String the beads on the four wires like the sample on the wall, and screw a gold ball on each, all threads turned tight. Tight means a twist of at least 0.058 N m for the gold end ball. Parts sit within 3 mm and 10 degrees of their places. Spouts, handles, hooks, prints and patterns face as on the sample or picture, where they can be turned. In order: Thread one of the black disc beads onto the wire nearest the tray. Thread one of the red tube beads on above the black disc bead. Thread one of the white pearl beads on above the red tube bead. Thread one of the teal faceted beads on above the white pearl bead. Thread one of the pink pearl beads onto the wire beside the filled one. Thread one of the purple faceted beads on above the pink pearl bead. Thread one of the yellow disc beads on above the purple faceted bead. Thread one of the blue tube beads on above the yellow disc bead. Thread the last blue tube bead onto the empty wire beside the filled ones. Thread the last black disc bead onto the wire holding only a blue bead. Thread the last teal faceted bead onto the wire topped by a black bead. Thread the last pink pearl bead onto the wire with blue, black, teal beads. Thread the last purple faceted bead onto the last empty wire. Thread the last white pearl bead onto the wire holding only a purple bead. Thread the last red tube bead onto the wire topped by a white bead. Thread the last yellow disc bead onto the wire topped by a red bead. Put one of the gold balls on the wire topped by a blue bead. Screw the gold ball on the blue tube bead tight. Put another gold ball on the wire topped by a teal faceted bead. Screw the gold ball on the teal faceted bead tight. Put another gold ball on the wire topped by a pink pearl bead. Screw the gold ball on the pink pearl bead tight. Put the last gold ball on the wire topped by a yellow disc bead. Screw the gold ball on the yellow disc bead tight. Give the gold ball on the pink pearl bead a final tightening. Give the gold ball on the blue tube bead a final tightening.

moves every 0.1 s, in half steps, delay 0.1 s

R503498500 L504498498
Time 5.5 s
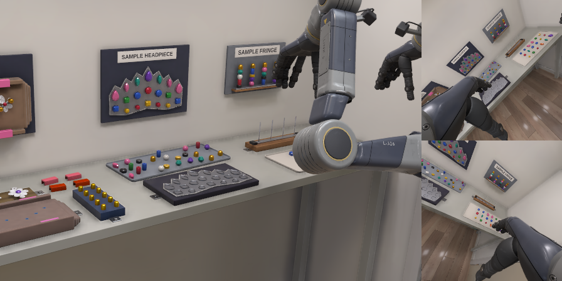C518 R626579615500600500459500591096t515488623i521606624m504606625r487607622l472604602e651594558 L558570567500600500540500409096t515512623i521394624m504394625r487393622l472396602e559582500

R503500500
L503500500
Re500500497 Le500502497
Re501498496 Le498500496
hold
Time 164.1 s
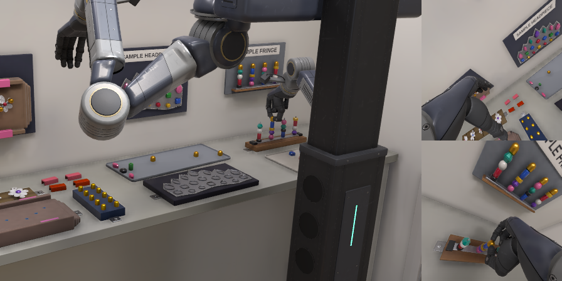C518 R563631711499600504480496598003t516533606i518559608m506544563r490543557l478542551e601621624 L431570593501600500556500417096t515512623i521394624m504394625r487393622l472396602e455576520

R501502496501600498500e509490573
R501502496500600497500t501502499i501497498
R501502496498590499500t500501500i500499500
R500502497500572500500t500499500i500501500
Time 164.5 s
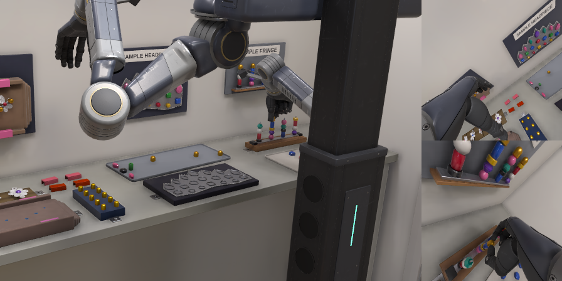C518 R563631710502600504551495586003t517534606i519559608m506544563r490543557l478542551e602619638 L431570593501600500556500417096t515512623i521394624m504394625r487393622l472396602e455576520

R500500497501540498500t500497500i500502500
R501500498t500495502i500503500
Rt500494501i499506500m500500501r500500501l500500501
Rt501497500m500499505r500499502l501498503
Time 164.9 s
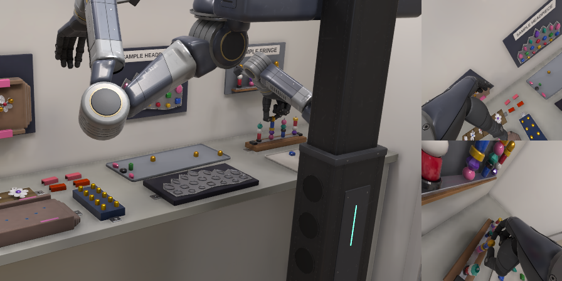C518 R562631710504600504571494570008t516530607i518562608m506544563r490543557l478542551e598616647 L431570593501600500556500417096t515512623i521394624m504394625r487393622l472396602e455576520

Rm500499507r500498506l501497504
R503500500499482502500i500501500m500499507r500499505l500499504
R502500501499452502500m500500506r500499503l500499502
R503500500500426500500r500500502l500500502
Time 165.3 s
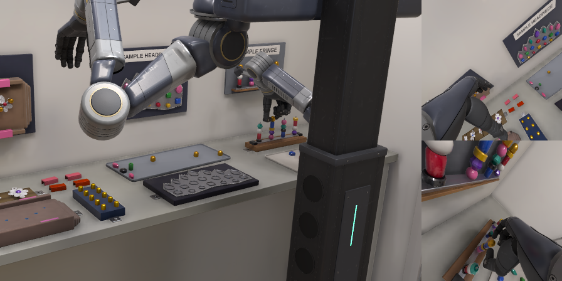C518 R562631710503600504563495578012t517528606i517567608m506543571r490541562l478540556e599617645 L431570593501600500556500417096t515512623i521394624m504394625r487393622l472396602e455576520

R503500500502408501500r500500502
R502500501502402501500m500500501l500500502
R500498503502402501500r500500502
R500498503502402501500l500500502
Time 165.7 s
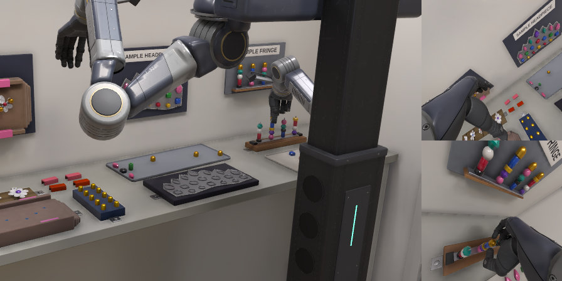C518 R562631710500600504499496600012t517528606i518567608m506543574r490541564l478539557e602621628 L431570592501600500556500417096t515512623i521394624m504394625r487393622l472396602e455576520

R502500504502398501500r500500502
R502502504502392501500t500501500i500498499r500499501l501500502e530494541
R502500501500388503500t500505500i500494499
R501500498499384502500i500495500
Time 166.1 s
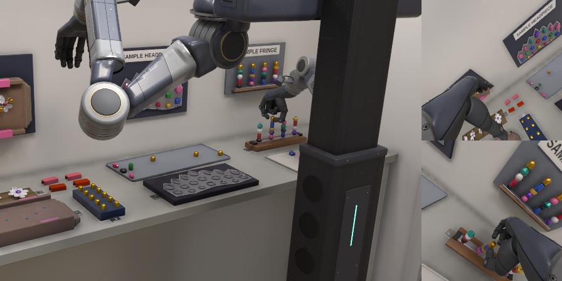C518 R562631711497600503428495569011t517528606i518566608m506543574r490540566l479539560e604620628 L431570593501600500556500417096t515512623i521394624m504394625r487393622l472396602e455576520

R500500500499382502500i500495500
R500500500500384503500t500497500i501495500
R498498499499396502500i501495500
R498498499500414500500i501495500e517448585
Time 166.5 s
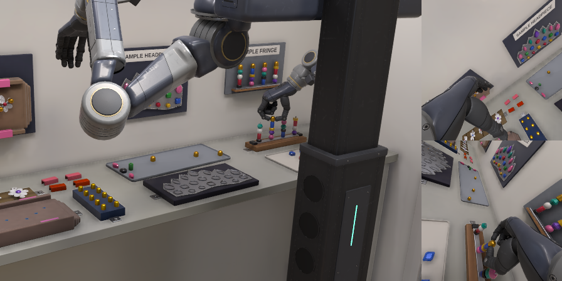C518 R561631711494600500401494489006t518530606i518560608m506543574r490540566l479539560e615613650 L431570593501600500556500417096t515512623i521394624m504394625r487393622l472396602e455576520

R501500498500466500500t500501500i500499499l500500499
R504500498500532500500t500504499i500498498m500500498r500501498l500500498
R505498497500580500500t500507498i500496497m500500497r500500497l500500497
R505498497498604499500m500500497
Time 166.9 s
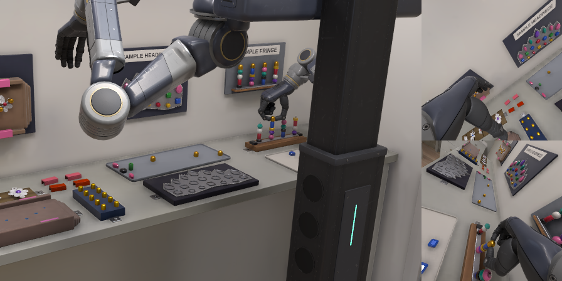C518 R561631711495600499402495483005t517530606i518558607m506543573r490540565l479539559e617609657 L431570593501600500556499417096t515512623i521394624m504394625r487393622l472396602e455576520

R504500498497614500500t501506498i501494497m500500497r500500497l501500497
R503500497500618500500i501493497m500500497r500500497
R503498497501616498500m500500497l501501498
R501500496500612500500m500500497r500500497l500500498
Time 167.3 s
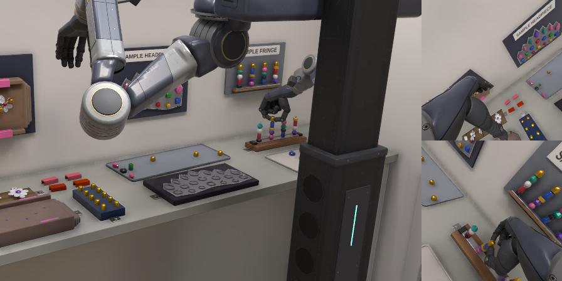C518 R562631711496600503423495564003t517533606i518558608m507543569r491540561l479540555e608619634 L431570593501600500556500417096t515512623i521394624m504394625r487393622l472396602e455576520

R501500496500608500500
R500500494500602497500m500500497r499500497l500500498
R500500494500598497500
R498500496500600500500e511494567
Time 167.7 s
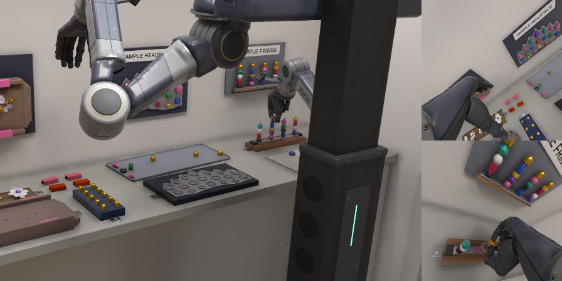C518 R563631711500600504493496600003t517533606i518559608m507543566r490540558l479540553e601621624 L431570593501600500556500417096t515512623i521394624m504394625r487393622l472396602e455576520

R498500496500600500500t501503498i501494497m500501498r500501499l500501499
R500500497500592497500t500501499i500498499m500501500l501500500
R498500499500578497500t500499500i500501500m500500501r500500501l500500501
R498498499501548498500t500498500i500502500
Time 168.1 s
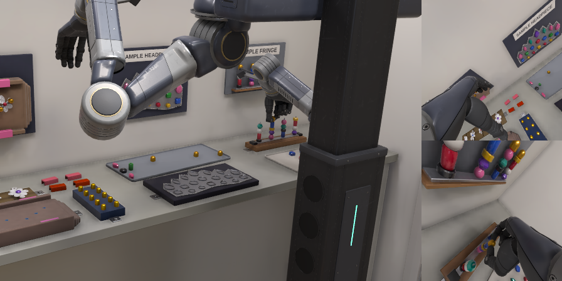C518 R563631710502600504560495580004t517533606i518559608m507544564r490540557l479540552e601618641 L431570593501600500556500417096t515512623i521394624m504394625r487393622l472396602e455576520

R501498498500518500500t500496500i500503500
Rt500495502i499504500
Rt500496500i499506499m500500504r500500502l501499502
R500498500500496500500t500498500m500500506r500500504l501498503
